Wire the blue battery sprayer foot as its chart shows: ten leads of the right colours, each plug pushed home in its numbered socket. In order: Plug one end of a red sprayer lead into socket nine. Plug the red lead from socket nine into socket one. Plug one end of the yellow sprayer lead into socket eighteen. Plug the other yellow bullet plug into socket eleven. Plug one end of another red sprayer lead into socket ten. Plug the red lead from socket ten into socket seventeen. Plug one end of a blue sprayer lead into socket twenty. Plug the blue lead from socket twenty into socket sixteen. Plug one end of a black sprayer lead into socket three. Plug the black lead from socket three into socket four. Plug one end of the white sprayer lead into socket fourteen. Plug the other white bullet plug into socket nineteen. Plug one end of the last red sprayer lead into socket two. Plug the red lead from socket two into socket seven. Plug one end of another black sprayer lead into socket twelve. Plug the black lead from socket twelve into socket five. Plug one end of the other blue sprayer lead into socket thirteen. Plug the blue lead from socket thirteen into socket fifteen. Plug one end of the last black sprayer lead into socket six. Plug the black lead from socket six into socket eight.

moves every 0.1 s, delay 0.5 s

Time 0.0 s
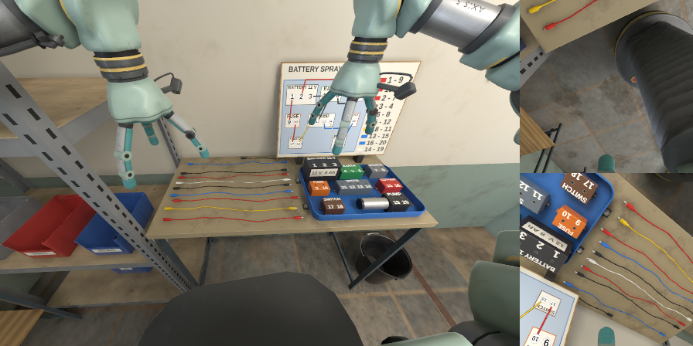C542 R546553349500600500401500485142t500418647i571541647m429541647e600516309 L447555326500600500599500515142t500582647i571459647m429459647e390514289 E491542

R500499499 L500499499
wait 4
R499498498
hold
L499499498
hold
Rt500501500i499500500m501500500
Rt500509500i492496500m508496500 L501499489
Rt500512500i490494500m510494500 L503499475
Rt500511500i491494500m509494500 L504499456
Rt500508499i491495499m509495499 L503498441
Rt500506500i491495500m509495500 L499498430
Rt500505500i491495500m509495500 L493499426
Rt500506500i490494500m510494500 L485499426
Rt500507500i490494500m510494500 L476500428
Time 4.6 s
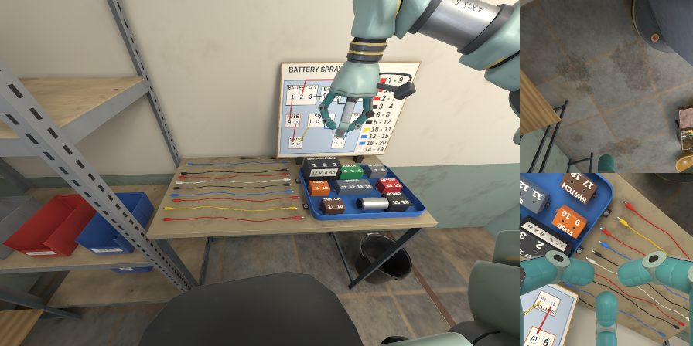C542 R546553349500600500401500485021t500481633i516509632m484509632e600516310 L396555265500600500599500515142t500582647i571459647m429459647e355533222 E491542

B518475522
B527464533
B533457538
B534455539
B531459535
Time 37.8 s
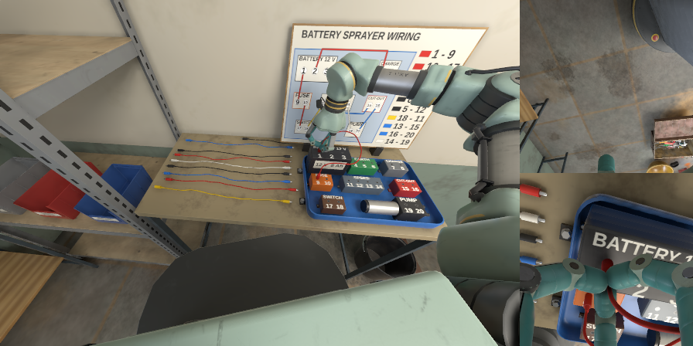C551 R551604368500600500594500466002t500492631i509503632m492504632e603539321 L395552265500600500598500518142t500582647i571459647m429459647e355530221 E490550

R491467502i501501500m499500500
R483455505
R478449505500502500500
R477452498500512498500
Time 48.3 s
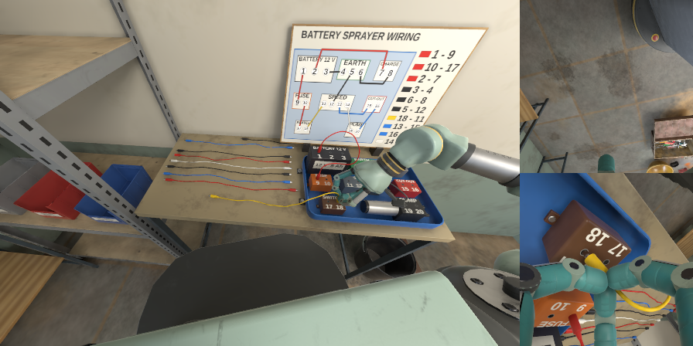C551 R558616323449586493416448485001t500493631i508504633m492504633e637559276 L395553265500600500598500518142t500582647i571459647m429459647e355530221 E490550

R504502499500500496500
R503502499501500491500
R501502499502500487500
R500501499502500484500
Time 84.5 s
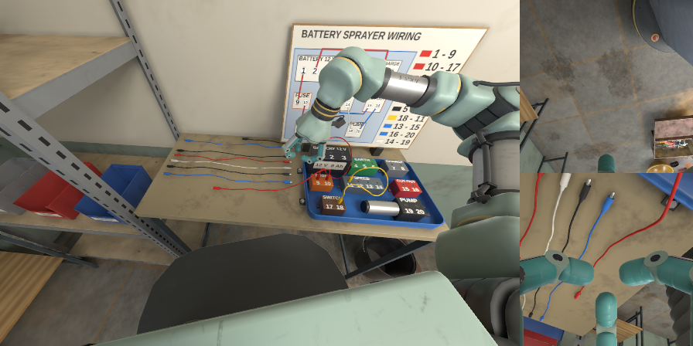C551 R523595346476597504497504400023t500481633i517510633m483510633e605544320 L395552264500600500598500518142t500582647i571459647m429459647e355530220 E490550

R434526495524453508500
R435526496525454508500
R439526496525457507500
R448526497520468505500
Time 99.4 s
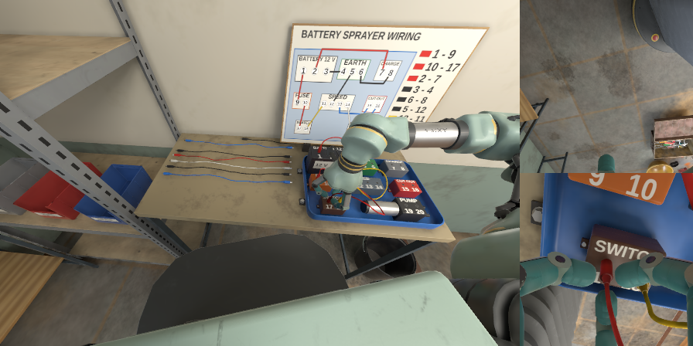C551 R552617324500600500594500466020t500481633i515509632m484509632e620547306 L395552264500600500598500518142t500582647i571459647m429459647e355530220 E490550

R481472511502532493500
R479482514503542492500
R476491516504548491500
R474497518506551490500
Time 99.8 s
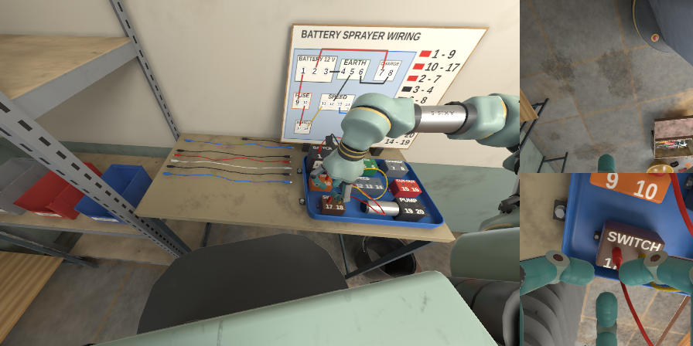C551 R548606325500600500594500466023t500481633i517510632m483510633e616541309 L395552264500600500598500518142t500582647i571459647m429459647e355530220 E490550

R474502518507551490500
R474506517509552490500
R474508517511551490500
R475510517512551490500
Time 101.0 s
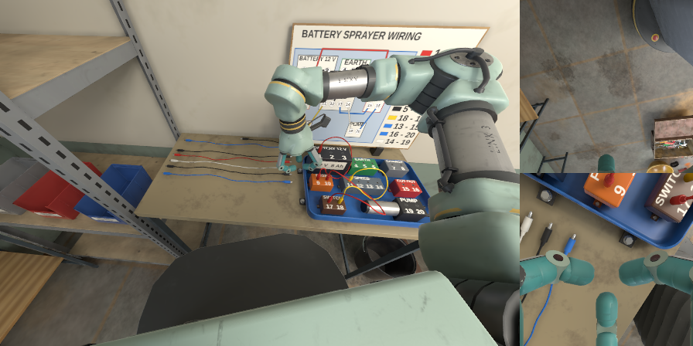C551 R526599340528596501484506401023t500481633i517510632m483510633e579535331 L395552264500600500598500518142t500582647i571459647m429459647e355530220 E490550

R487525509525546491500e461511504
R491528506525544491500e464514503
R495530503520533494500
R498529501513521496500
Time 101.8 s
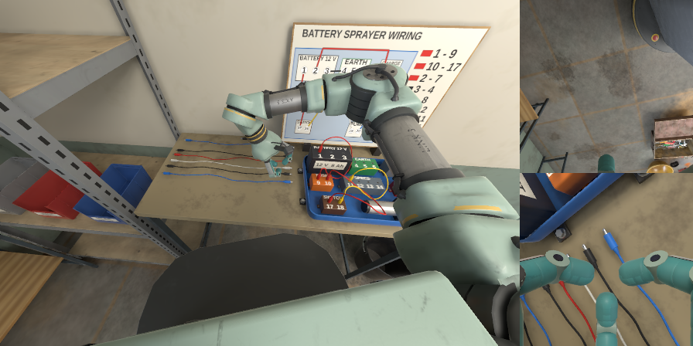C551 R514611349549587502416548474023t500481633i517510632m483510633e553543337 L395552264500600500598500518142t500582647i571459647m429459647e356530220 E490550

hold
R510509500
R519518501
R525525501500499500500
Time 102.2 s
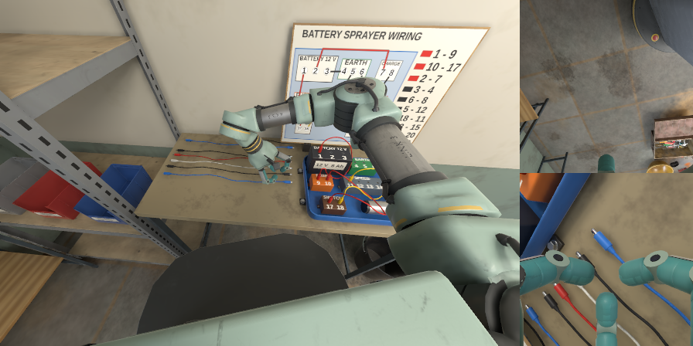C551 R514619350553585503415553495023t500481633i517510632m483510633e549549338 L395552264500600500598500518142t500582647i571459647m429459647e356530220 E490550

R524525500
R518521499
R511517499
R506514499
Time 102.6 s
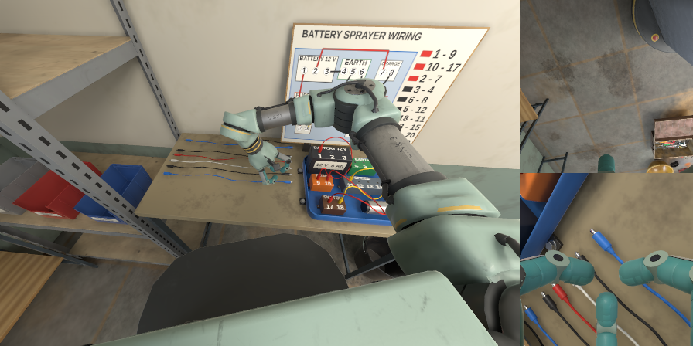C551 R515620350553585503415553495023t500481633i517510632m483510633e550549338 L395552264500600500598500518142t500582647i571459647m429459647e356530220 E490550

R503512499
R502509499
R502505499
hold
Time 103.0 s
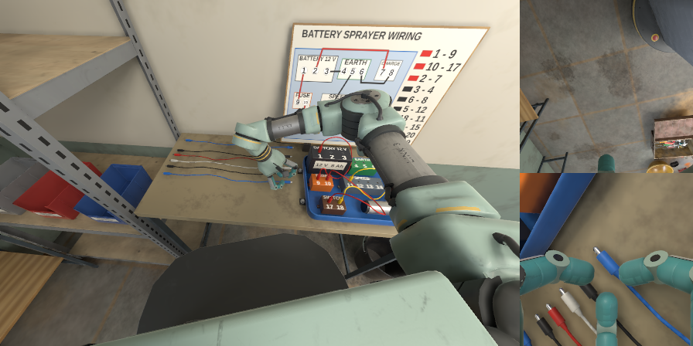C551 R521628350553585503415553495023t500481633i517510632m483510633e555555338 L395552264500600500598500518142t500582647i571459647m429459647e355530220 E490550

Rt500505499i497498500m503498500
Ri496498500m504498500
Rt500505500
Rt500504500i496498500m504498500
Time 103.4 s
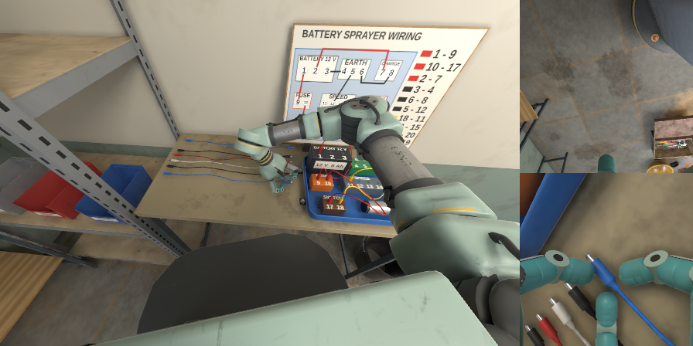C551 R522632350553585503416553495023t500481633i517510632m483510632e556558337 L395552264500600500598500518142t500582647i571459647m429459647e356530220 E490550

Rt500504500i496498500m504498500
Rt500501500i496498500m504498500
Rt500499500i496498500m504498500
Ri496498500m500501500
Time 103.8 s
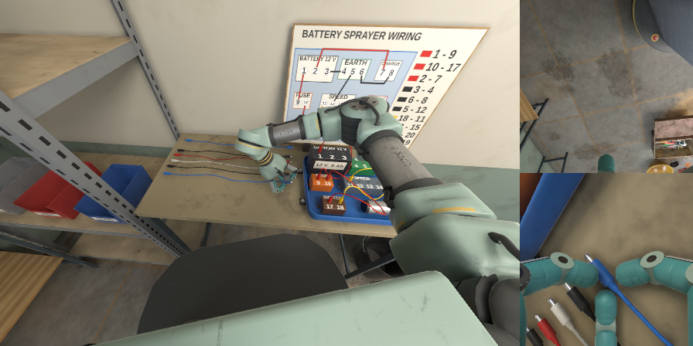C551 R522632350553585503415553495016t500485632i515508632m486508632e557558338 L395552264500600500598500518142t500582647i571459647m429459647e356530220 E490550

Rt500501500i499500499m502500499
Rt500504498i497499497m504499497
Rt500503499m503499498
Rm503498498
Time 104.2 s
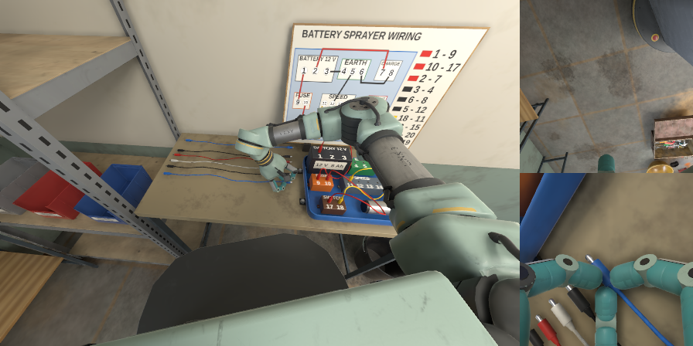C551 R522632350553585503415553495009t500487632i511506632m489506633e557558338 L395552264500600500598500518142t500582647i571459647m429459647e356530220 E490550

Ri497498498
hold
Rm503499498
hold
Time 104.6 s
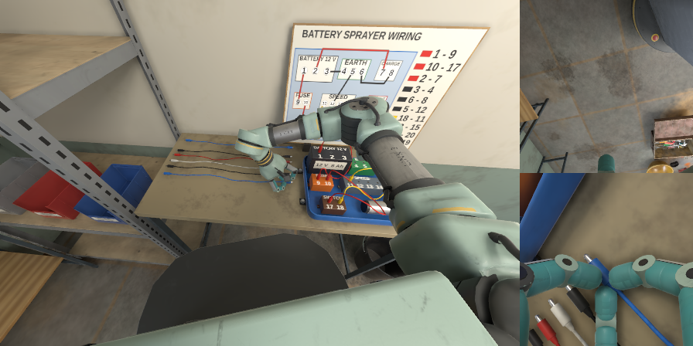C551 R522632350553585503416553495008t500488632i510506632m490506632e556558338 L395552264500600500598500518142t500582647i571459647m429459647e356530220 E490550

hold
R501494499i496498497m504498497
R501489499
R501481500
R501476499t500502499m504499498
R501473499
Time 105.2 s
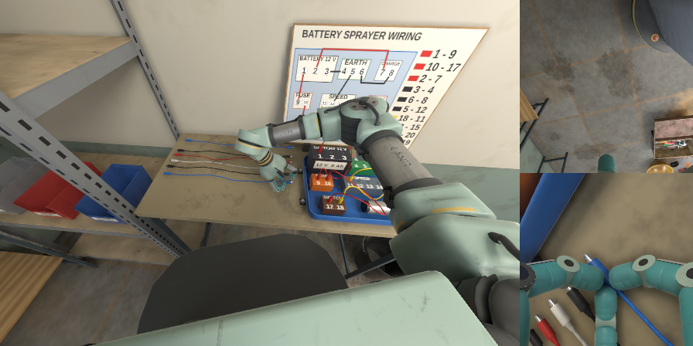C551 R522632350553585503416553495007t500489631i510505632m490505632e556558338 L395552264500600500598500518142t500582647i571459647m429459647e356530220 E490550

R501472499
R502479499
Ri496498498
hold
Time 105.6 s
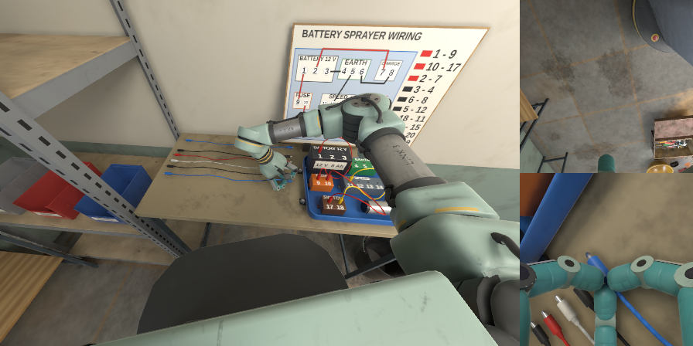C551 R522629350553585503415553495005t500489631i509505631m491504631e557557337 L395552264500600500598500518142t500582647i571459647m429459647e356530220 E490550

hold
hold
R501483499500500504500m504498498
R503466499499499509500t500501500
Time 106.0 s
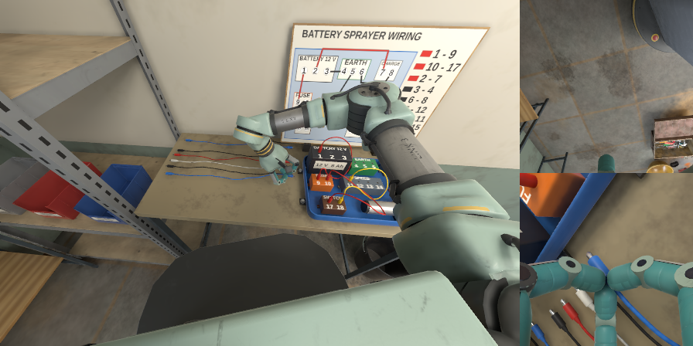C551 R522621350553585503415553495004t500490631i509505631m491504632e557551338 L395552264500600500598500518142t500582647i571459647m429459647e356530220 E490550

R509446497498499515500
R519436493497498519500t500502500
R539440484497498521500
R559451477497498523500t500502499i495498497m505498497
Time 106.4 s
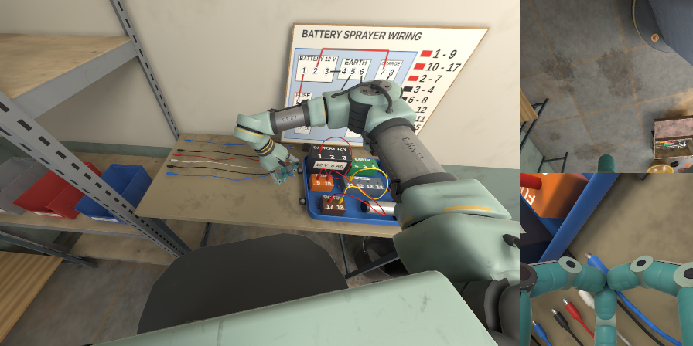C551 R522621350553585503415553495004t500490631i509504632m491504632e558550337 L395552264500600500598500518142t500582647i571459647m429459647e356530220 E490550

R575469470497498523500t500503498i494497496m506497496
R583483467497498524500
R586494466497498523500
R587499466497498523500t500502499i494498496m506498496
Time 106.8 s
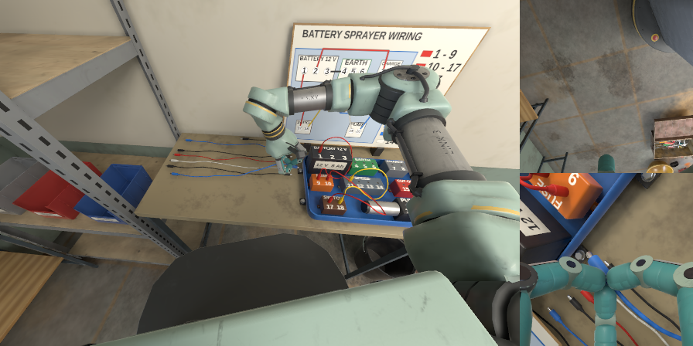C551 R525606349539592502408540492004t500490631i509504632m491504632e568543336 L395552264500600500598500518142t500582647i571459647m429459647e356530220 E490550

R587501466497498523500
R587502467498498524500
R587504467498498524500
R587506469498498524500
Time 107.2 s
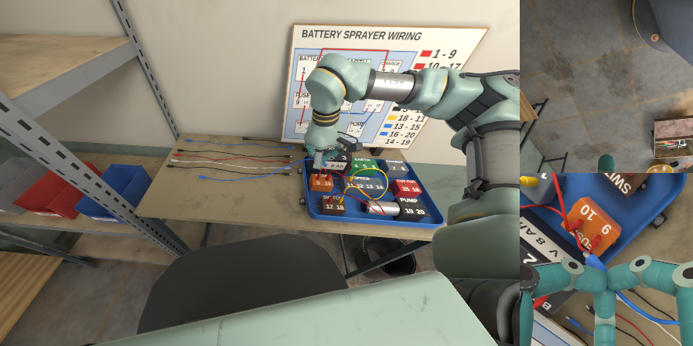C551 R543596342518598500402518489002t500492630i509504632m491503632e600541323 L395552264500600500598500518142t500582647i571459647m429459647e355530220 E490550

R588509470498498523500
R587512473499498523500
R581516477499498520500
R571519481500499517500e505502463
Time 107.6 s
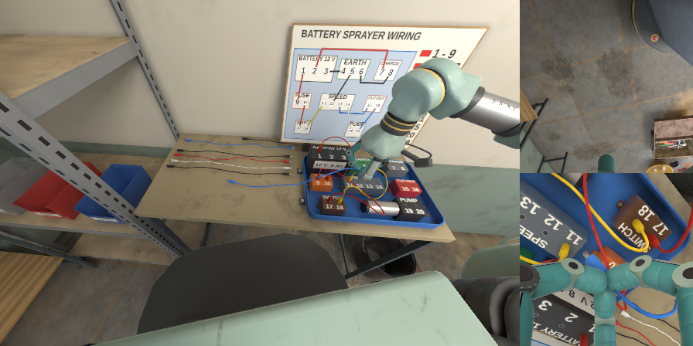C551 R572597331489599497402489486002t500492630i509504632m491504632e629548293 L395552264500600500598500518142t500582647i571459647m429459647e355530220 E490550

R553524487e503502481
R534526491t500501500i495499497m505499497e502503491
R517520495500499501500e501502498
R507512497e500501500
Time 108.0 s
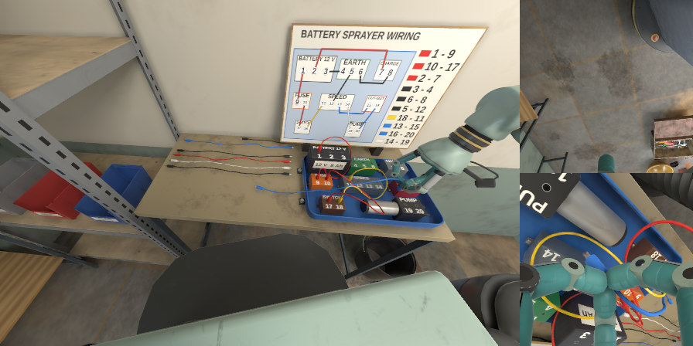C551 R598600322464593494408463485002t500492630i509504632m491504632e640552262 L395552265500600500598500518142t500582647i571459647m429459647e355530221 E490550

Re500500501
R500500499
hold
hold
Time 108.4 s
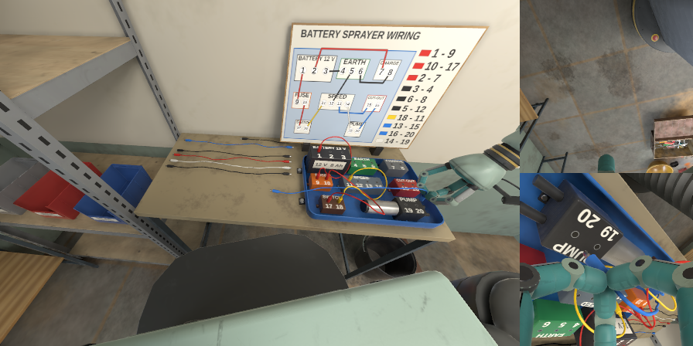C551 R614606318453588494413452485002t500492630i509504632m491504632e641552252 L395552265500600500598500518142t500582647i571459647m429459647e355530221 E490550

hold
hold
R498498499
hold
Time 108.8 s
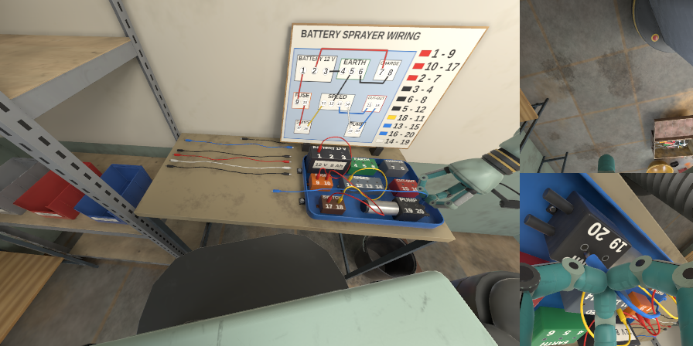C551 R616609318453588493413452484002t500492630i509504632m491504632e641552252 L395552265500600500598500518142t500582647i571459647m429459647e355530221 E490550

hold
hold
hold
R499501500500500503500i495498497m505498497
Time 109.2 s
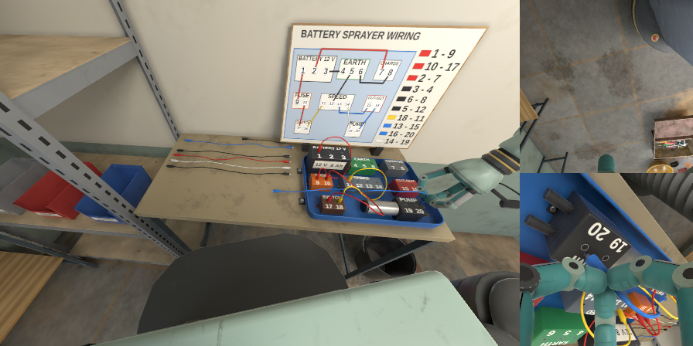C551 R616609318453588493413453484002t500492630i509504632m491504632e641552252 L395552265500600500598500518142t500582647i571459647m429459647e355530221 E490550

R499503500500500505500
R499505500
R499505499500500503500m506498497
R499504499
R500504499
R500503499t500502499i494498496
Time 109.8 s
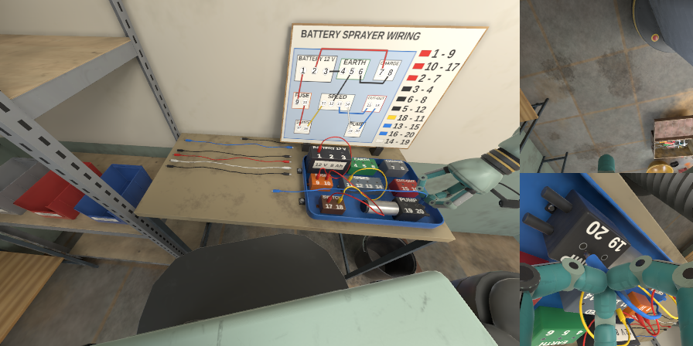C551 R615609318453588493414452484002t500492630i509504632m491504632e641552252 L395552265500600500598500518142t500582647i571459647m429459647e355530221 E490550

R501503499
R502502499i493497496m506497496
R503502500t500502499i493496495m507497495
R504502500t500503499i492496495m508496495
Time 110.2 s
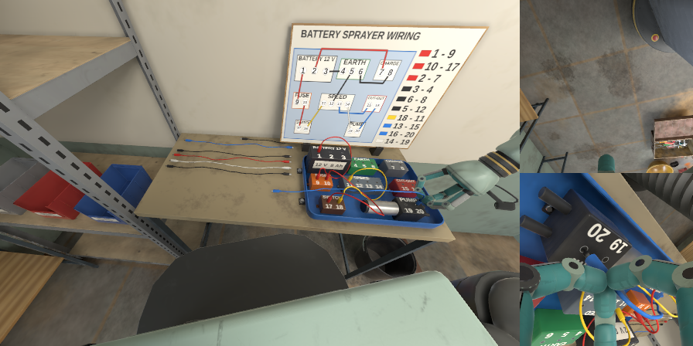C551 R615611318449586493416449484002t500492631i509504632m492503632e641553252 L395552265500600500598500518142t500582647i571459647m429459647e355530221 E490550

R505502500
R506502499
R506502499i492495494m508495494
R506503499
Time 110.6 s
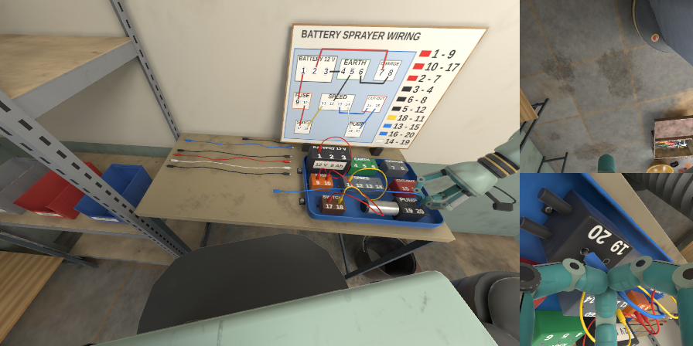C551 R615612318449586493416448484001t500493630i508505632m492504633e642553253 L395552265500600500598500518142t500582647i571459647m429459647e355530221 E490550

R506503499500500499500
R505503499500500496500
R503504499501500491500
R502504499502500487500
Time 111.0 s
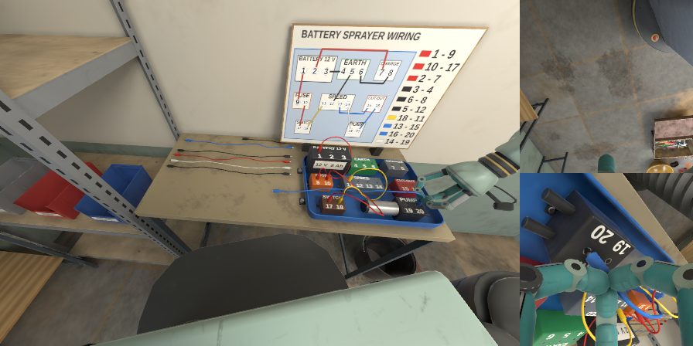C551 R616612319449586493416448484001t500494630i508505633m492505633e642553253 L395552265500600500598500518142t500582647i571459647m429459647e355530221 E490550

R501503499502500483500
R500502498502500481500
R499502498502501480500
R499502498503501479500
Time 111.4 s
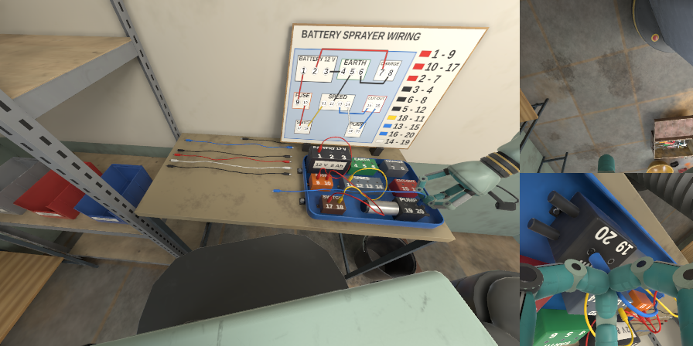C551 R617611319449586494416449484001t500494630i508505632m492505632e642553253 L395552265500600500598500518142t500582647i571459647m429459647e355530221 E490550

R500502498503500478500e501500500
R500502498503500476500
R500502498503500477500
R500502499502500483500
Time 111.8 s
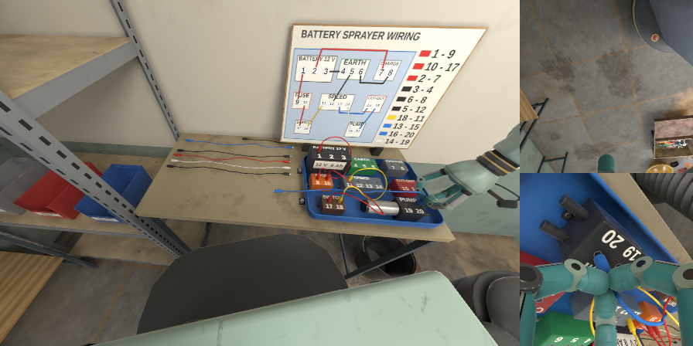C551 R618612319463593495409462483001t500494631i508505632m491504632e642552252 L395552265500600500598500518142t500582647i571459647m429459647e355530221 E490550

hold
R501502499501500496500
hold
hold
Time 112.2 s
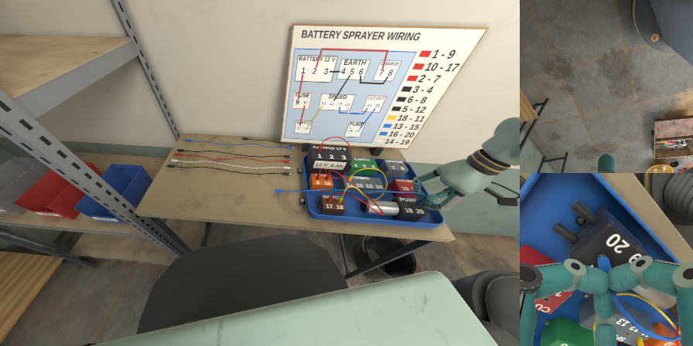C551 R618612319485599498403485483001t500493631i508504632m491504632e642552251 L395552265500600500598500518142t500582647i571459647m429459647e355530221 E490550

hold
R502503498t500507495i487493491m513494491
R503504498t500510492i483491486m518491486
R503505498t500511492i482491485m518491485
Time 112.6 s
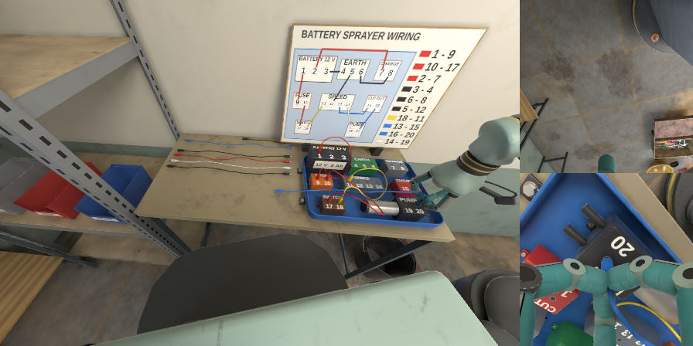C551 R618612319499600500402499482001t500493631i508504632m491503632e642551252 L395552265500600500598500518142t500582647i571459647m429459647e355530221 E490550

R503507498
R503508498
R503510499
R504510499
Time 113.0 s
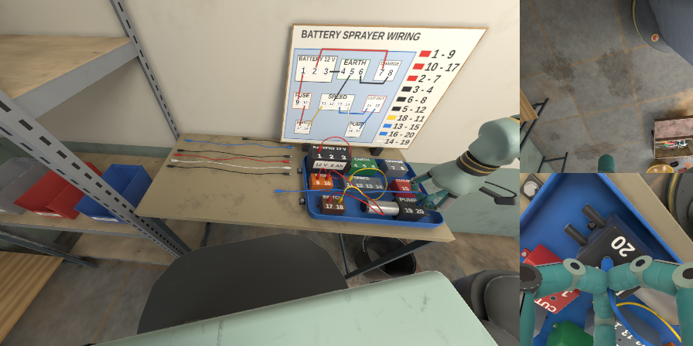C551 R618612319500600501402500482001t500493631i508504632m491503632e642551252 L395552265500600500598500518142t500582647i571459647m429459647e355530221 E490550

R503509499
R503508499
hold
hold
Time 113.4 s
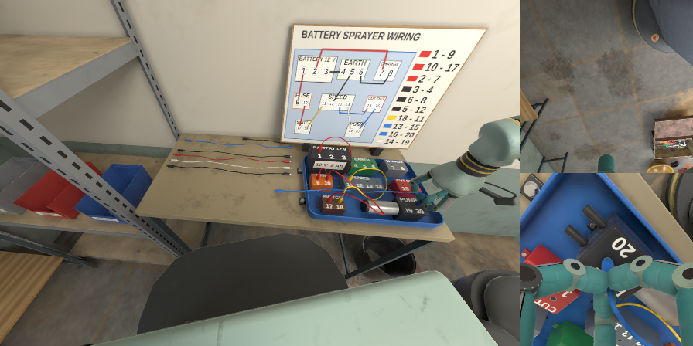C551 R618613319500600501402500482001t500493631i508504632m491504632e642551252 L395552265500600500598500518142t500582647i571459647m429459647e355530221 E490550

hold
R501503499t500510492i482490486m518491486
R500499499t500505495i488494490m513494490
R500498500t500496499i499500497m502501497
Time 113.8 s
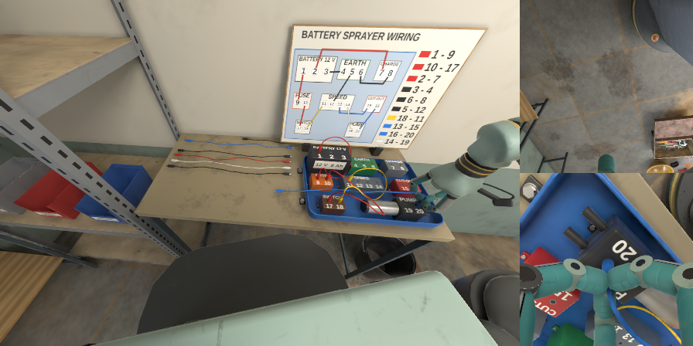C551 R619613319500600501402500482001t500493631i508504632m491504632e642551252 L395552265500600500598500518142t500582647i571459647m429459647e356530221 E490550

R500497500t500489502i507505500m493506500
R500496500t500487503i508506501m492507501
R500492499t500491502i509506502m490507502
R503481499i504503501m496503501
R508468500
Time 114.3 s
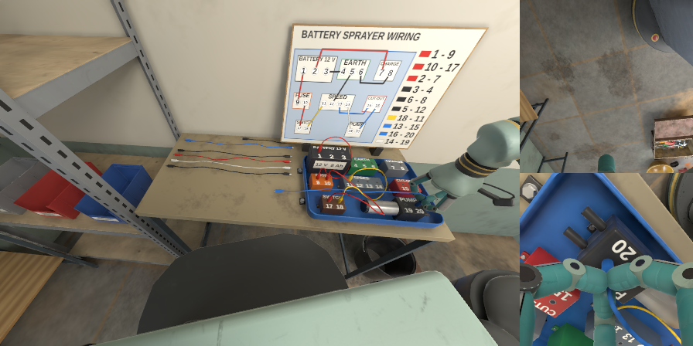C551 R618613319499600500402500482001t500493631i508504632m491503632e642551252 L395552265500600500598500518142t500582647i571459647m429459647e355530221 E490550

R515453502m501499500
R515444504500498500500e500498507
R496448506501486503500
R470458509502471505500
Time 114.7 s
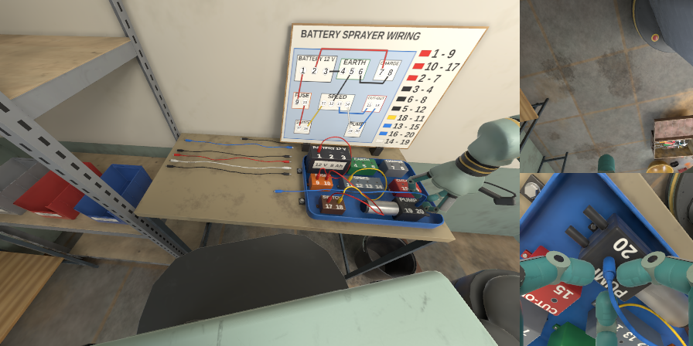C551 R618612319500600500402500482022t500481633i516509632m484510632e641551252 L395552265500600500598500518142t500582647i571459647m429459647e355530221 E490550

R446475511503458508500
R434487512504452508500
R429496513506450509500
R428500513508450509500
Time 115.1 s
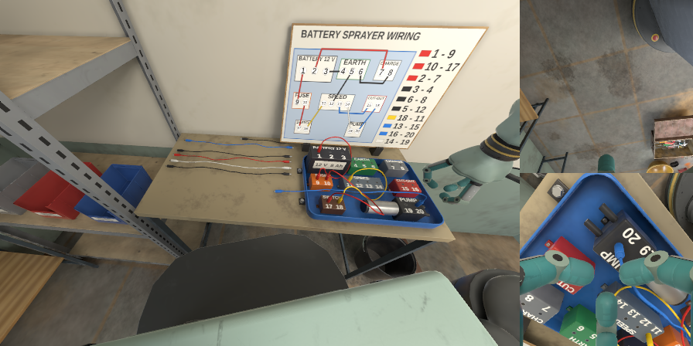C551 R622599320500600501402500482023t500481632i517510632m484510632e641550252 L395552265500600500598500518142t500582647i571459647m429459647e355530221 E490550

R427501513510450509500
R427502513511450509500
R427501512512450508500
R427502513514451508500
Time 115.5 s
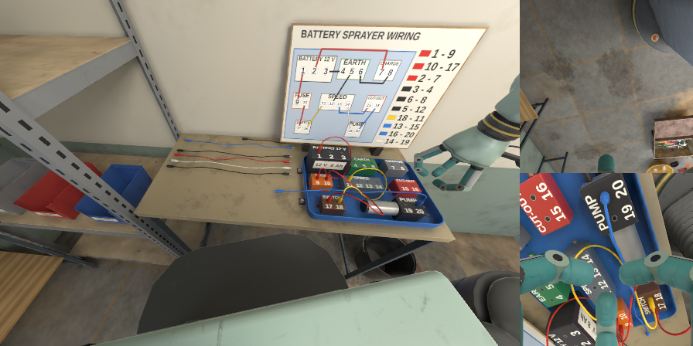C551 R607591323492600502418494443023t500481632i517510632m484509632e641550259 L395552265500600500598500518142t500582647i571459647m429459647e355530221 E490550

R427501513515451508500
R427502513516452508500e480504547
R427502512518452507500e476504549
R427503512519452507500e475504547
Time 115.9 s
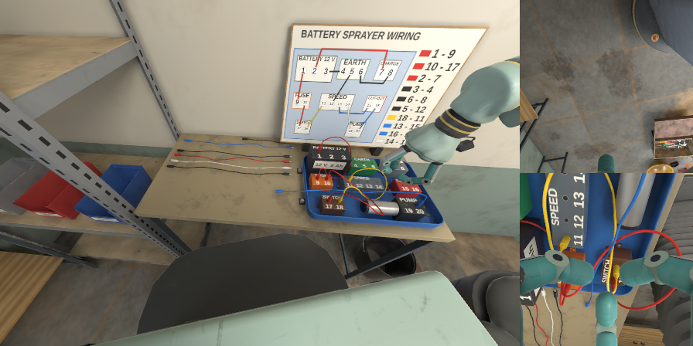C551 R584591328481598504461496408023t500481632i517510632m484509632e638550271 L395552265500600500598500518142t500582647i571459647m429459647e355530221 E490550

R428506512521453507500
R430511512521453506500
R436523511523454506500
R445537510524455506500
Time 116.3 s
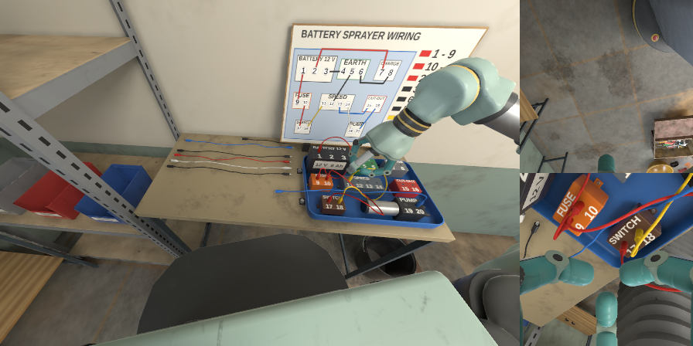C551 R560592332470595506513511401023t500481632i517510632m484509632e633552285 L395552265500600500598500518142t500582647i571459647m429459647e355530220 E490550

R462550506525457506500
R478557503524461505500
R491554500518471504500
R498545499512483502500
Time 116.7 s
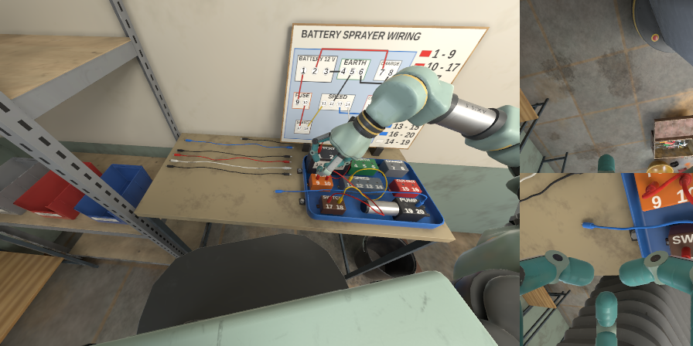C551 R538594336460591509558532425023t500481632i517510632m484509632e625554300 L395552265500600500598500518142t500582647i571459647m429459647e355530220 E490550

R501529499
R501515499
hold
R501500499500500500500
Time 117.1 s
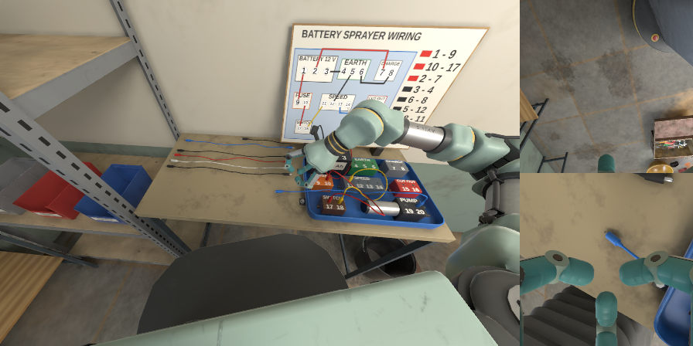C551 R525609339451586510581550469023t500481632i517510632m484509632e619562306 L395552264500600500598500518142t500582647i571459647m429459647e355530220 E490550

R501499499
hold
hold
R491509499
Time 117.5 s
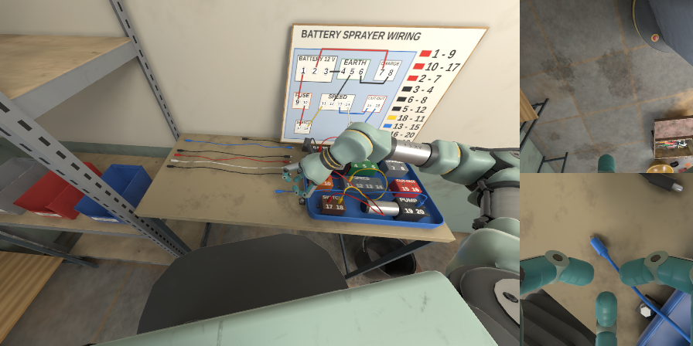C551 R524619339448585511583553481023t500481632i517510632m484509632e619568305 L395552264500600500598500518142t500582647i571459647m429459647e355530220 E490550

R483518499
R478525498
R480525499500501500500
R486521499
R492517498
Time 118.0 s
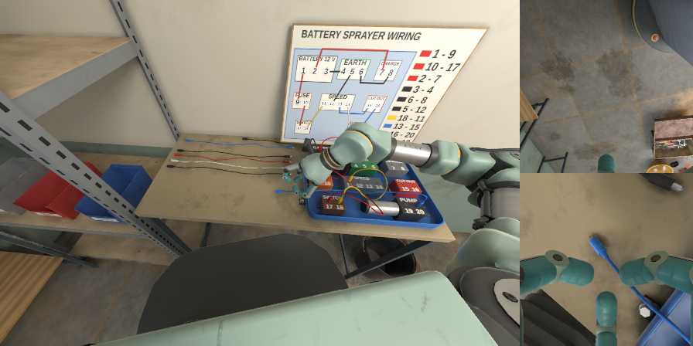C551 R524619339448585511583553481023t500481632i517510632m484509632e619568304 L395552264500600500598500518142t500582647i571459647m429459647e355530220 E490550

R497514498
R499512499
R499508499
hold
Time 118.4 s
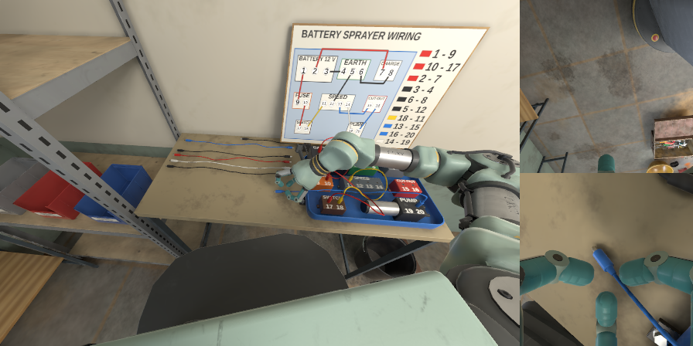C551 R518627339448585511583553481023t500481632i517510632m484509632e615572308 L395552264500600500598500518142t500582647i571459647m429459647e355530220 E490550

R500501499
Rt500504500i497498500m503498500
Rt500505500m504498500
Ri496498500m504498500
